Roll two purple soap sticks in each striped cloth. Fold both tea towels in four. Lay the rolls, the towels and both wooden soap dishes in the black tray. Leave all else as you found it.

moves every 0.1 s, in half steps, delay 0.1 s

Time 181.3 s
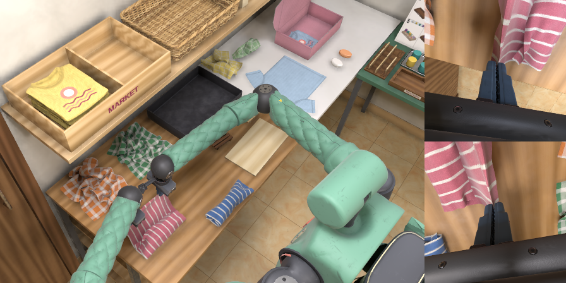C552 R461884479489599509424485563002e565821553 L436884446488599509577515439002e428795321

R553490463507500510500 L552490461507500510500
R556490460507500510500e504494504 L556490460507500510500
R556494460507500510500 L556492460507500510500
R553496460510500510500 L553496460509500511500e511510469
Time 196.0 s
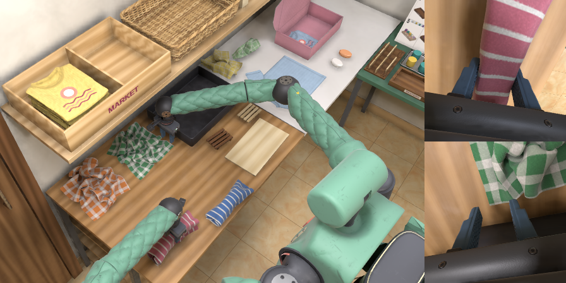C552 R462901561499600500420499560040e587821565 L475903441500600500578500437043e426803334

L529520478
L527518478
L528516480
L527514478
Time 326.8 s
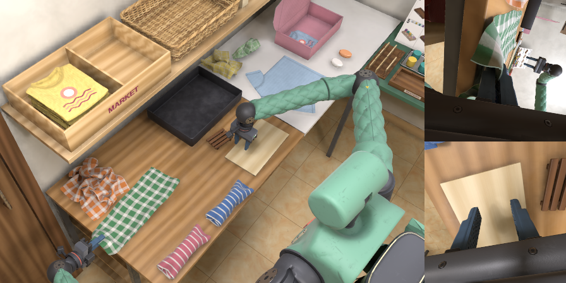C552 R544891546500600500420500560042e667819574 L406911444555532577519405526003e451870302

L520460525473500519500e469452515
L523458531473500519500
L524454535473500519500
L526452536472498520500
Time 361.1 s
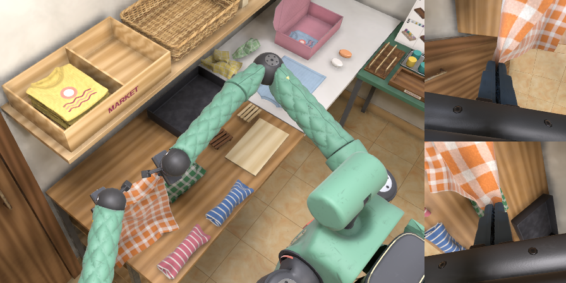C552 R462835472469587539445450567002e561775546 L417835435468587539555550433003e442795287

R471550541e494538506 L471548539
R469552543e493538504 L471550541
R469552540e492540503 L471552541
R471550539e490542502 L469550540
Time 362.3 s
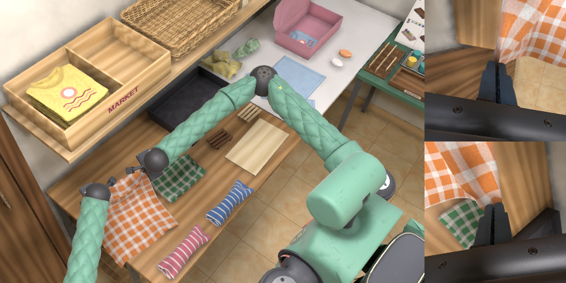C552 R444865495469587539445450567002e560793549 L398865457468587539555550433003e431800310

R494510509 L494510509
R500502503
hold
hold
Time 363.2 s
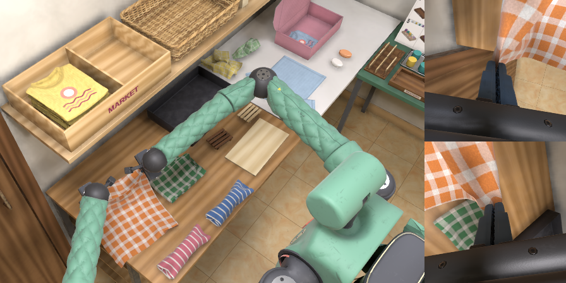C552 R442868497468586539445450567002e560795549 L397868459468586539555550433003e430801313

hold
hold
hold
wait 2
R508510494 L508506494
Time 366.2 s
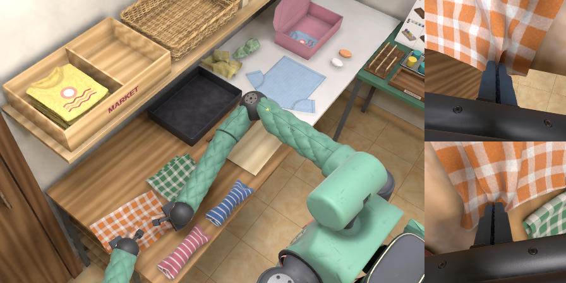C552 R468911466471589535443455569002e554822544 L423911428472589535557545431003e439814292

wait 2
L503496500
hold
R507496496 L507496496
R511496491 L511496491500500503500
R514496489 L513496487
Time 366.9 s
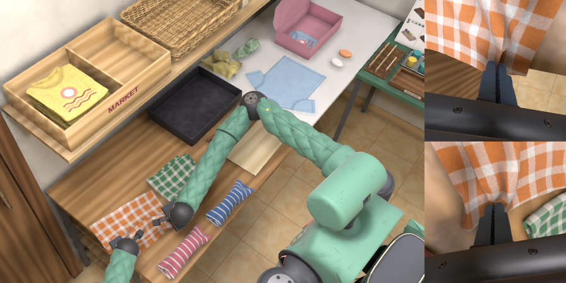C552 R468911465471589535443455569002e554821544 L423911428472589535557545431003e439814291

R511498489 L511496489
R507498493
R504498499 L504498499
hold
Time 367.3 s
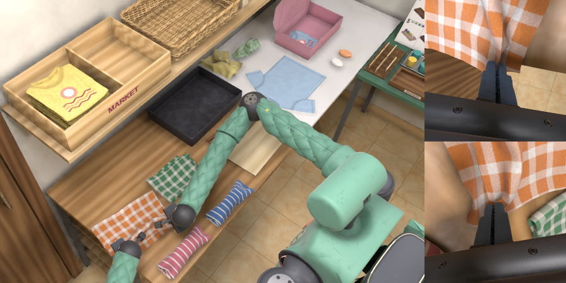C552 R470911463471589535443455569002e553822543 L424911426471589535557546431003e440815289

hold
hold
R504492499500502500534 L506492500500500500534
R504486496 L507488498
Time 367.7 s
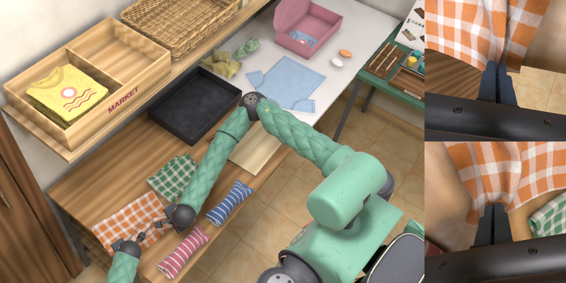C552 R470911463471589535443455569002e553822543 L424911426471589535557546431003e440815289

R504486496 L507486496
R504490496
R507492496 L506490497499500499500
R507488496499500499500 L507486496496500499500
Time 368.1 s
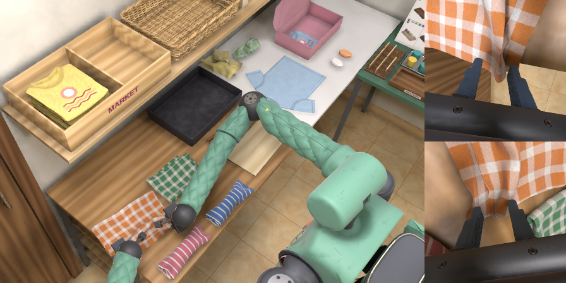C552 R470909462471589535444455569036e553821543 L425909425471589535557546431037e441814288

R508476494496500496500 L508474491493500496500
R508462491493500493500 L510462490491500494500
R510450490491500494500 L511450491493500493500
R510448490493500496500 L511448491494500494500
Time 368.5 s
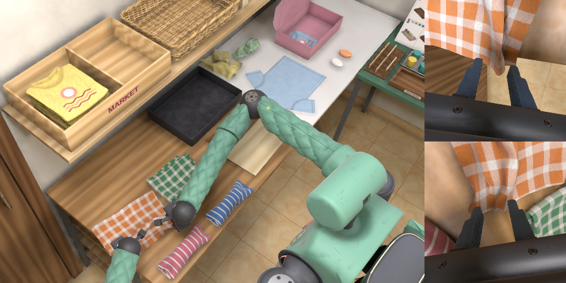C552 R472904461475591532442459571036e554820544 L426904423474591531558540429037e441813287

R508462494496500496500 L508462494
hold
L501496501
hold
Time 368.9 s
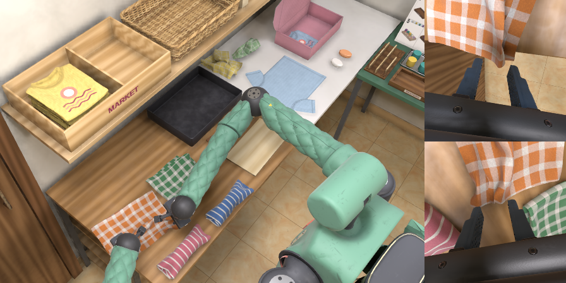C552 R473898460477593529441463572036e555817545 L427898422476593529559538429037e442811286

hold
hold
R476498522491500494500e503502503 L495498534490500493500e470494560
R450502543481500488500 L485500567481500485500e446490607
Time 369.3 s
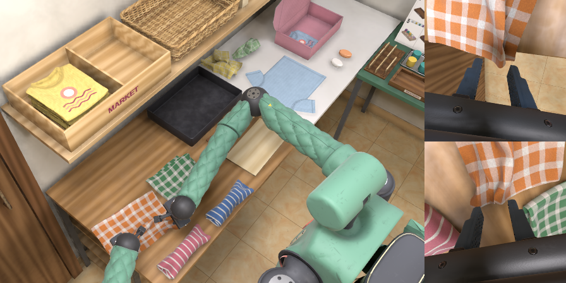C552 R472899460477593529441463572036e555817545 L427899423476593529559537429037e442811286

R439506557477500483500e507512504 L479504585476500482500e440490634
R444512552476498482500e504526501 L481510577476500482500e454496625
R454508539477498483500e499532496 L487508562479500482500e465500611
R461508532479500485500 L489508551479500482500e469502606
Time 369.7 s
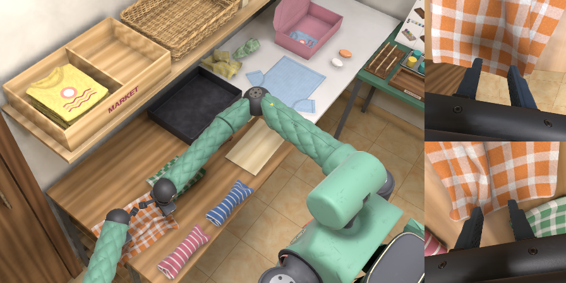C552 R460901471489598513437483576036e557819547 L423901439489598513563517424037e432809307

R473512522481500485500 L493512538480500483500
R479516519484500487500 L496516533483500486500
R483528517490500493500 L496528527490500493500
R487540519 L495538526
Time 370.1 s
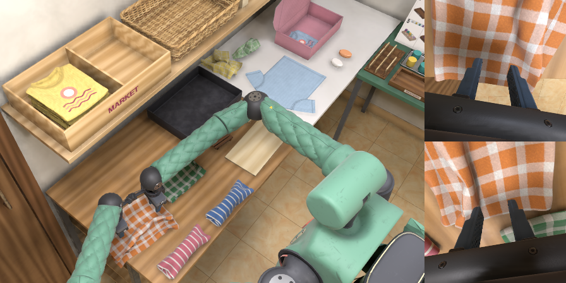C552 R454904475499600501436499577036e557824546 L421904447500600500564500423037e427809325

R492546514 L496546521
R496544510 L499544516
R500532503 L503530506e496516533
R507516496 L507516496
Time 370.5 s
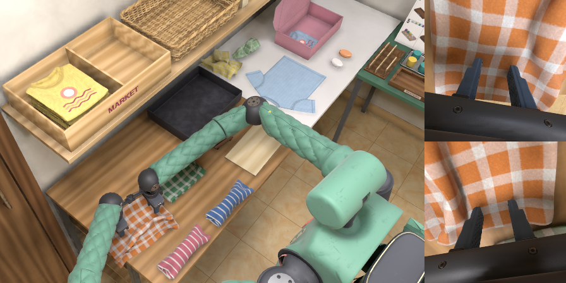C552 R452914478500600500436500577036e556830544 L420914451500600500564499423037e426813332

R514502486 L517502486
R522500477e493504493 L522498477
R527498473 L524496473
R528496471 L528498471
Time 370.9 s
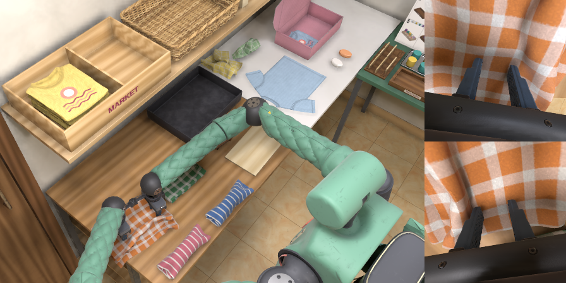C552 R454916475499600500436499577036e557831544 L422915447500600500564500423037e426813330

R531496468 L529498470
R532498464 L531498468
R535498461 L531496466
R535498461 L534496466
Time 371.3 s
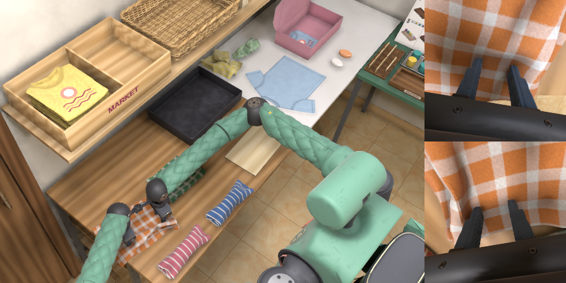C552 R460916468499600500436499577036e557832545 L428915441500600500564500423037e428814324

R534496466 L531496466
R532498464e493506493 L531498468e505500486
R526498470 L525498471e503496489
R522498474 L522498474e503498489
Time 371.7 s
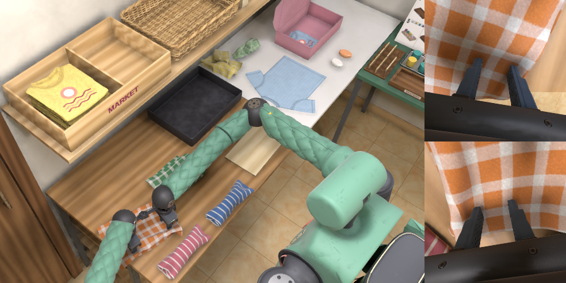C552 R466915461499600500436499577036e557832545 L434915435500600500564500423037e429814318

R517498483 L517496477e504506487
R511492486 L512492481e503502491
R506482491 L508482486
R501466496 L506466489
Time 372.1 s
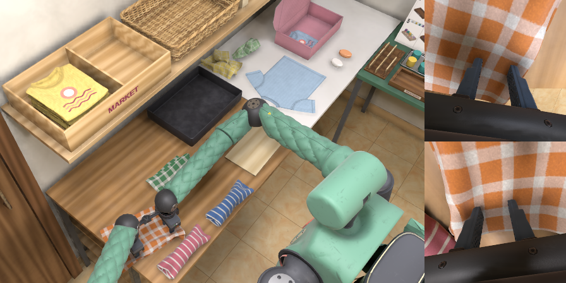C552 R469915457499600500436499577036e557832544 L436915430500600500564500423037e430813313

R501448499 L501448490
R501440499 L500440492
R503458500 L501458493
R503482500
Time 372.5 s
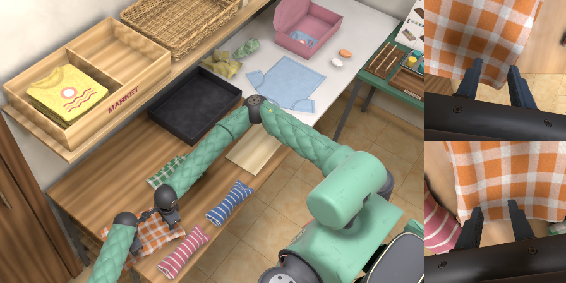C552 R469905457499600500436499577036e557828545 L436905428500600500564500423037e432810309

hold
hold
hold
R483496523500504500500 L469496532500504500500
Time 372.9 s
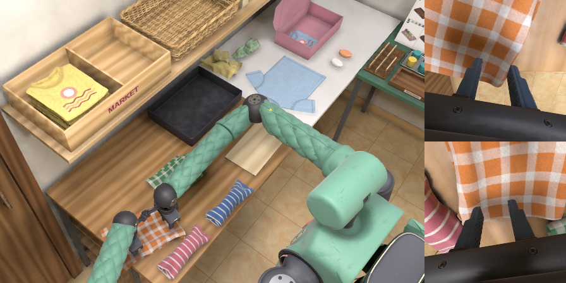C552 R469905457500600500436500577036e557827545 L436905428500600500564500423037e432810308

R464498546500506500500 L437496562500506500500e478500571
R454500559499508499500 L425498577500508500500e476500585
R458502554499508499500 L430500569500508500500e480502581
R468502541500508500500 L444502554500508500500
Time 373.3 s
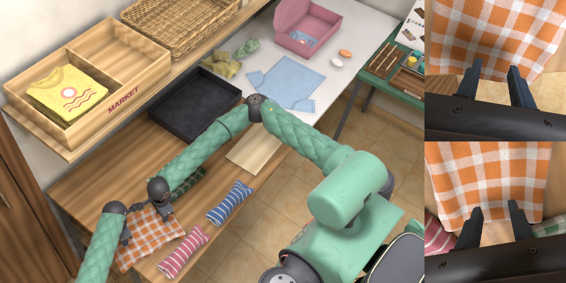C552 R461905465500600500440501580036e557827545 L424905440501600500560499420037e429809318

R475498531501508501500 L455498543501508501500
R485502521501508501500e491506492 L471502527500508503500
R490506516500506500500e491508492 L482506519500506503500
R494516511500504500500e494516492 L490518513
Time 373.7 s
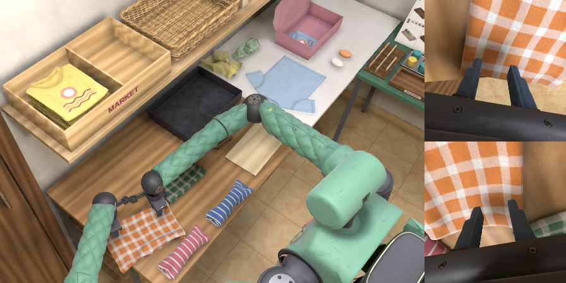C552 R456906472500600500444500583036e557827545 L415906447500600499555499417037e427810327

R494528509e496524490 L494528509501502501500
R497538506499502501500e493528487 L497536506
R499540504 L497540503500502500500
R501526501501502501500 L500526503
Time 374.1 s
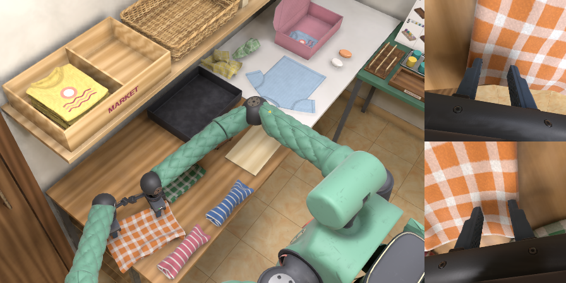C552 R455913473500600499446501584036e556830544 L414913449500600500554500416037e426812331

hold
hold
L503496497
hold
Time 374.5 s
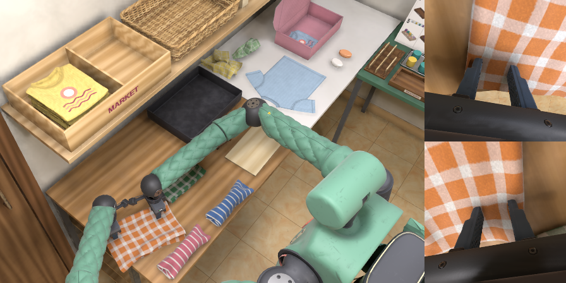C552 R455915473500600500446500584036e556832544 L413915450500600500554500416037e426814332

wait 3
R503498500 L503498500
hold
R503500500 L503498500
R503500500 L503498500
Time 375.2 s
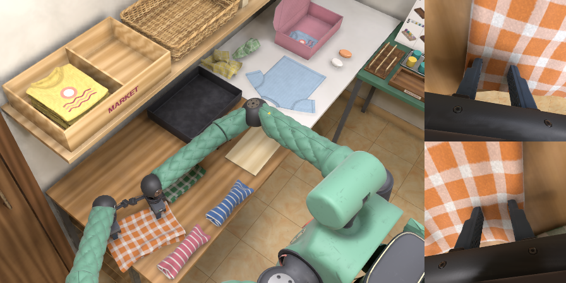C552 R455916474500600500446500584036e556832544 L413916449500600500554500416036e426814332

L503500500
R500500503500498500500 L501498501
R494500509500496500500 L497498503500498500500
R489500514500494500500 L494498506500494500500
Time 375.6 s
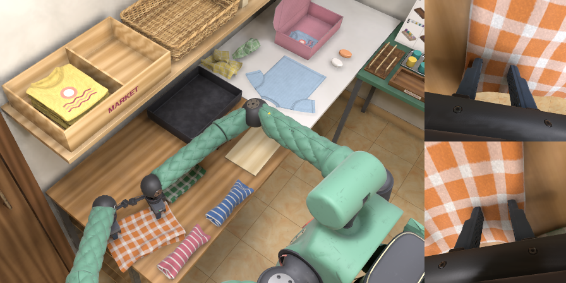C552 R454916474500600500446500584036e556832544 L413916450500600500554500416036e426814332

R487500516 L493498507500494500500
R489500514500494500500 L494498509500494500500
R490500516500494500500 L494498509499494501500
R489500517500494500500 L494498509499494501500
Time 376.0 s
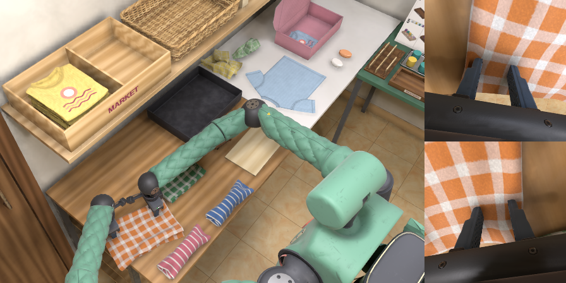C552 R451917477500600500442500582036e556832543 L411916451501600500558500418036e426814333

R489498517500494500500 L494496509500496500500
R487500516500494500500 L493498507500496500500
R487500516500494500500 L493498507501494501500
R489498514 L493498507501494501500
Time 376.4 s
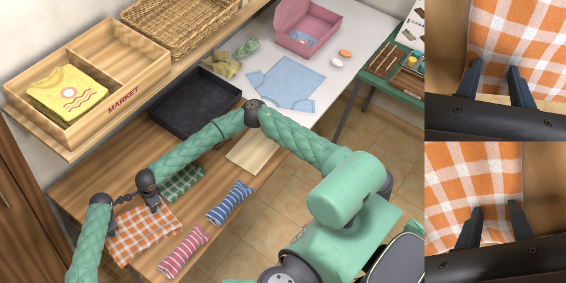C552 R448917480501600500439501579036e555832543 L410916453500600499560499420036e426815335

R490500516500496503500 L493496507500494500500
R489500517500494503500 L494498509500494500500
R490498519500494500500 L494498509500494500500
R492500514500496500500 L497498506
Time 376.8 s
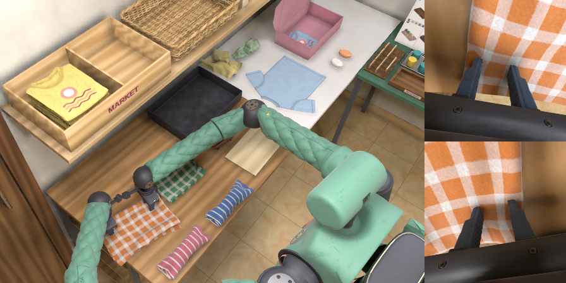C552 R446917484500600500436500577036e555832543 L408917454500600500564500423036e426815337

hold
hold
hold
R501478499 L500474497
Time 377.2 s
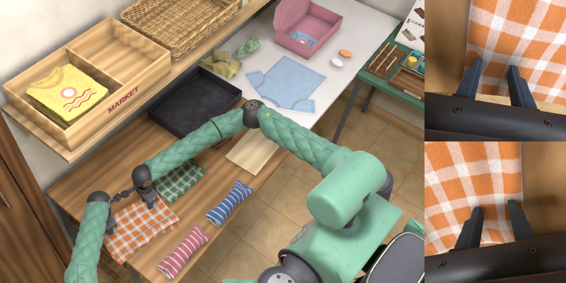C552 R445917485500600500435500576036e555832542 L407917455500600500565500424036e426815337

R499458499 L497454492
R496450496500498500500 L497448486500498500500
R496456496500494500500 L498460482500494497504
R493466493500486500500 L500474480500484492500
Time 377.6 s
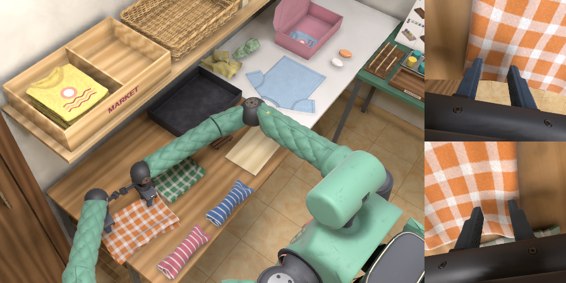C552 R444910484500600500434500575036e554830543 L406909453500600500565500424037e426813334

R489476494500480500500e476488482 L498482479501474487500
R487482493500476500500e476492479 L498486473503470483500e500506486
R486482492500474500500 L497488469503470483508e504504479
R483482489500474500500 L498488467503470483500e504506482
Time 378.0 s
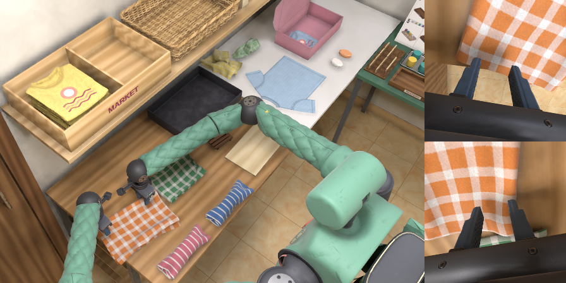C552 R441906483500600500424501565036e552826541 L406906448510599502577494437048e427813329

R481484488501472501500 L500488463503468483500
R479484488501472501500 L498488462503468483500
R477486486500474500500 L498490459503468483508
R476486485500474500500 L498490462503470483500
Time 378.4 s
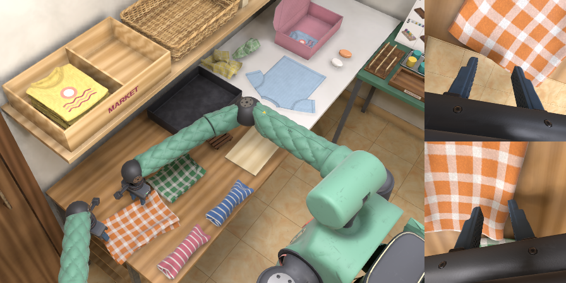C552 R436903481500600500413500549036e548824538 L405905441521598508588485455056e428813321

R474488486500474500500 L498490459503468483500
R476490485501474501500 L501490462503470483500
R474490483501474501500 L499490460504468482507
R474490483500474500500 L502492463504468482500
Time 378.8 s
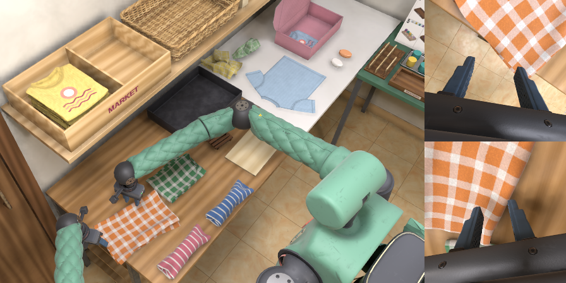C552 R431901477500600500405500532036e544824533 L404903432530594515593474475064e431814311

R474492483499474501500 L502492466503468483500
R476494482499474501500 L505494472503468483500
R477494483501474501504 L507494476503470483507e507502482
R479494482500474500500e467502459 L510494479503472480500
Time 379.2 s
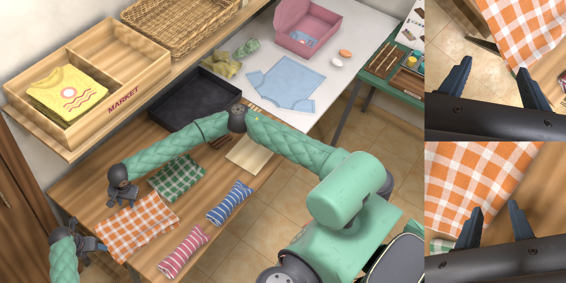C552 R425900474500600500401500514036e539824529 L404903426537590525593463496071e434815302

R480496483500476500500 L511492483505474477500
R480494486500478500500 L514494486508476474500
R483498483501478501500 L515498487510480473500
R481496485500478503500 L515500490511482472500
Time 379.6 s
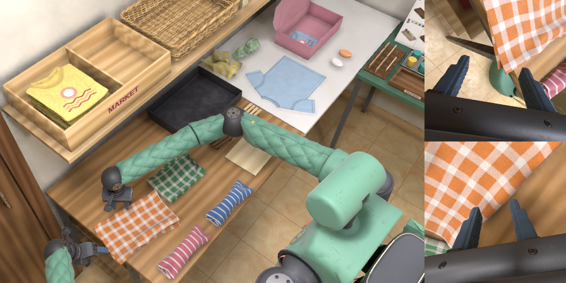C552 R420900471501600500400501497040e535823523 L406902422546581536585448510071e437815296

R481498485499478501500 L513502490511482472500
R481498485500480500500 L513504490511482472500
R483498483500480500500 L515508490512482470504
R481498482501478501500 L515510490512482470500
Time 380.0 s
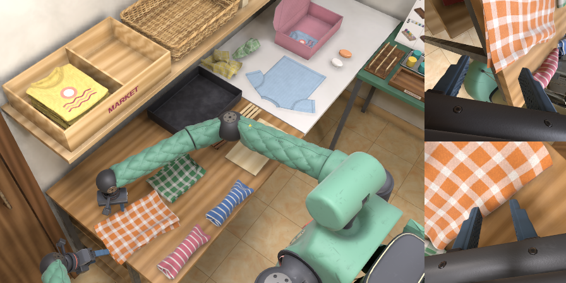C552 R416900467500600500402500482040e532823519 L408903420556568548571431516071e439818292

R483498483500478500500 L513510490511482472500
R483498483500478500500 L513512490511482472500
R483500483500478500500 L513516490511480472500
R483502483500480503500 L511518491511480472500
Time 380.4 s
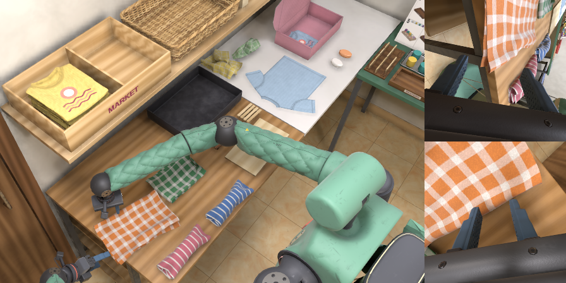C552 R412901464500600500406500467040e528824513 L411907418561551560553417517075e441822290

R483500483500480503500e471508452 L511518494512482473500
R486500486500484500500 L510516496511486477500
R489498489500486500500 L510512496507488482500e502540510
R496500490500488500500 L508508497505490486500e509550503
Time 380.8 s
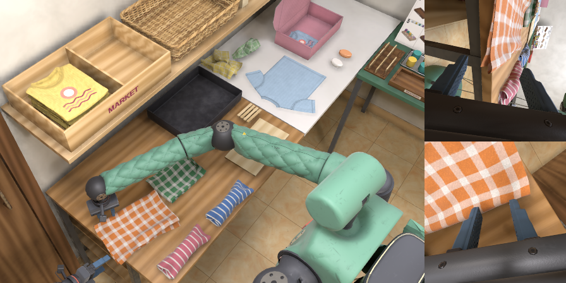C552 R408902461500600500411500455040e525824508 L412911417561535571535408516075e443827288

R496498490500490500500 L508510497505490486505e513556498
R494500492500490500500 L506510497505492486500e514564503
R491500492500490500500 L506510497505492486500e518564498
R493500490501490501500 L507510496505492486500e520568500
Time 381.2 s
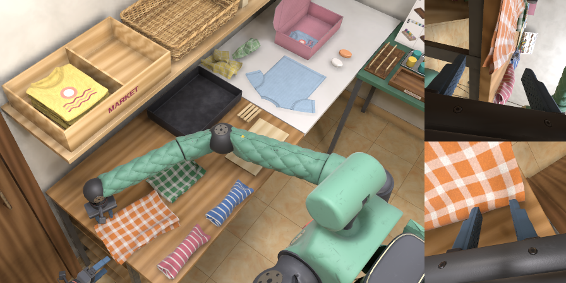C552 R406902459500600500415500448040e523825505 L413913417560527576524404515080e446835285

R494500492501490501500 L507510496505490486500e523570500
R494500492500488500500 L506512497507490484500e525570500
R493502490499488501500 L506514497507488484500e528576502
R493504487499488501500 L506516497508488483500e533580501
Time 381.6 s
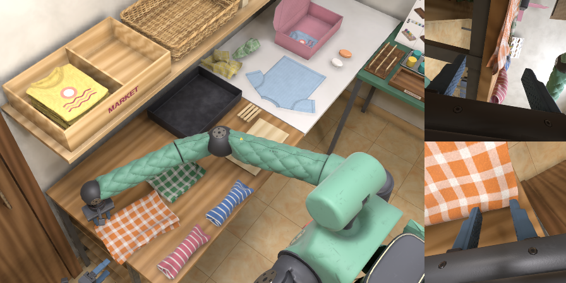C552 R404903457500600500419500441040e522825502 L414916416557517581513402512080e451846282

R494500492500490500500 L507510496507492487500e526564505
L506504497503496494500e511540508
hold
hold
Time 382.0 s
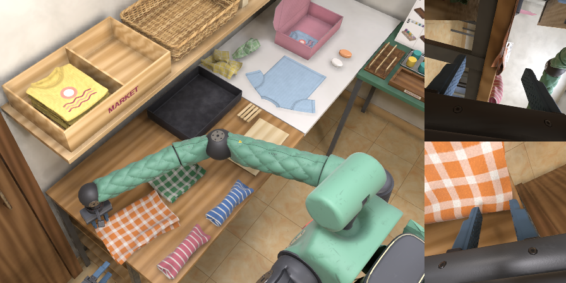C552 R402904455500600500422500437040e520826499 L414919415554511584506401509080e456855280

hold
hold
R499504501 L509496520500500500496e502532521
R496512501501502501500 L516496538500500500491e506550528
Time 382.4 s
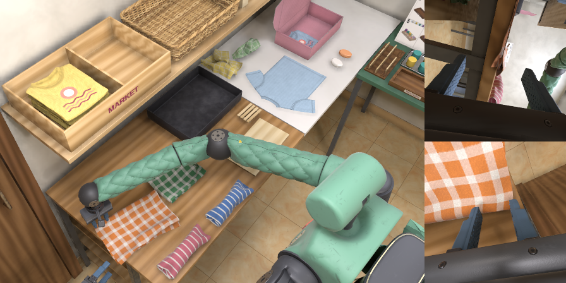C552 R402904455500600500422500437040e520826499 L414919415554511584506401509080e457856280

R494516503 L520496545e512560531
R496514501 L519494538500498500495e513556527
R497512500 L520492537e514554525
R497512500 L522490532500500500495e513550524
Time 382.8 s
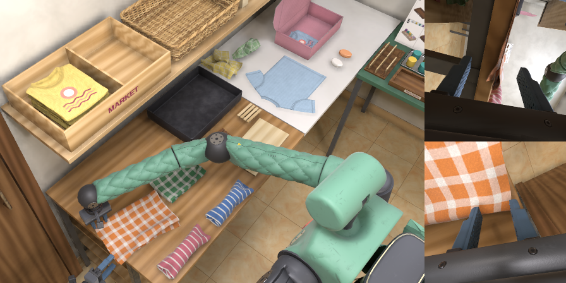C552 R400908456500600500422500438040e520827497 L418918424553511584505401509065e459863283

R497512500 L519486527e512542522
R500512500 L514480520501500501486e507532518
R501512501 L507476510e506522514
R504512501 L503472503500500500487e504516510
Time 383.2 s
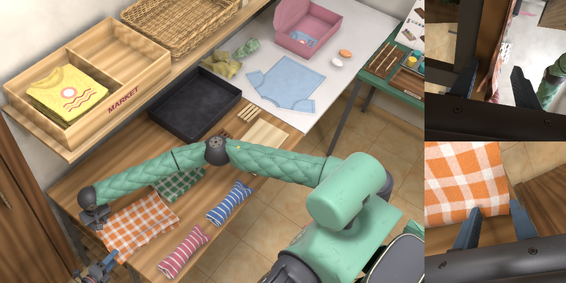C552 R400911456500600500422500438040e519829494 L420916429553510584506401509046e461870284

R504512499 L501470499e504514507
R504512499 L503472500500500500494e504516507
R503510500 L506478503e506522511
R504506501 L509488506e507526515
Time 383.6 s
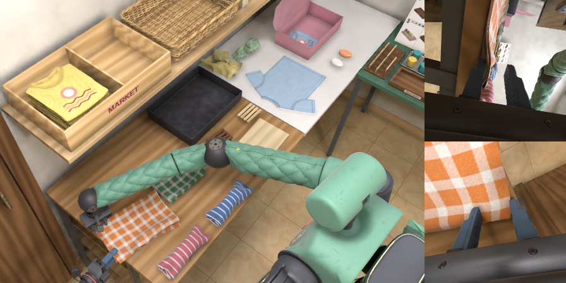C552 R400914456500600500422500438040e519831493 L420911429553511584505401509027e463870283

R504502501 L510492510e509532520
L509494511e507532521
L506496508
R503498500
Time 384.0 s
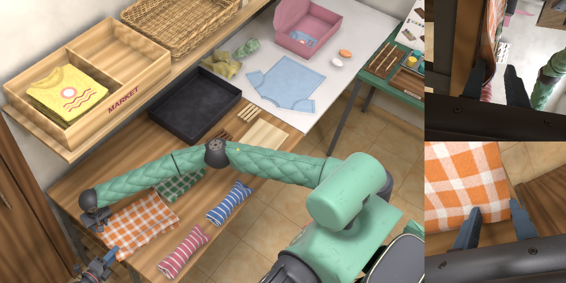C552 R400915456500600500422500438040e519832493 L422910431554511584505401509027e464874284

hold
hold
hold
L503500500500500500490e504520516
L504504499500500500482e509528517
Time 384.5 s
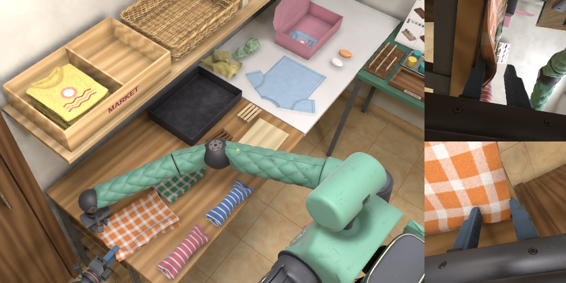C552 R400915456500600500422500438040e519832493 L422910431554510584505401509027e465875285

L503506497
L503506497501500501495
L501506499
L503506500
